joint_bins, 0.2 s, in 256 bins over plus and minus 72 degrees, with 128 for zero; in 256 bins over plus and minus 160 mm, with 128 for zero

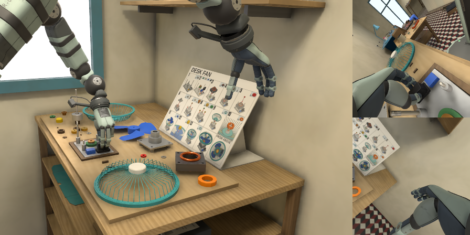R joints 144 -10 -35 79 -40 -24 18, 621 -261 312, 0 0 -100, 100 0 0, 81, tips 13 -10 103, 18 89 104, 3 90 105, -11 90 102. L joints 123 17 -13 97 -43 -31 -90, 460 223 49, 1 1 -100, -1 100 1, 14, tips 13 -25 104, 20 -51 105, 5 -51 105, -9 -36 47. Torso joints 703. Base. Camera 122 -782 469, 50 81 -30, 86 -52 4

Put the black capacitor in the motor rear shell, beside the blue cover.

128 128 128 128 128 128 128 255 128 128 128 128 128 128 128 128 128 128 128 128 125 132 130 123 125 123 129 2 127 130 129 128 126 129 129 126 129 128 128 128 128 128 128 128
